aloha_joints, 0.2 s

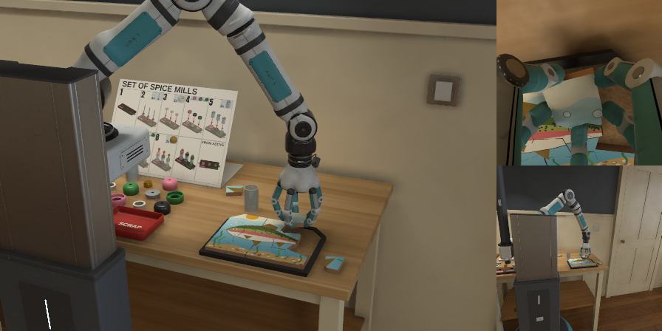R joints 66 42 106 0 32 86, 264 -468 52, 0 0 -100, -89 -46 0, 52, tips 0 -35 146, 31 -9 146, 18 25 146, -21 29 146, -34 -11 147. Torso joints 783. Base. Camera -1039 -856 781, 85 34 -40, 37 -93 -1
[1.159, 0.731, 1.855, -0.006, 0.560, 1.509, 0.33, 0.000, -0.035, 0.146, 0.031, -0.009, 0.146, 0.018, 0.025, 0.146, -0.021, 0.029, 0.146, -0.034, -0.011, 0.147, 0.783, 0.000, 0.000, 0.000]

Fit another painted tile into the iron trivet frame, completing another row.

[1.165, 0.738, 1.868, -0.005, 0.541, 1.598, 0.24, 0.000, -0.026, 0.144, 0.020, -0.010, 0.143, 0.009, 0.019, 0.143, -0.015, 0.017, 0.142, -0.020, -0.006, 0.142, 0.783, 0.000, 0.000, 0.000]
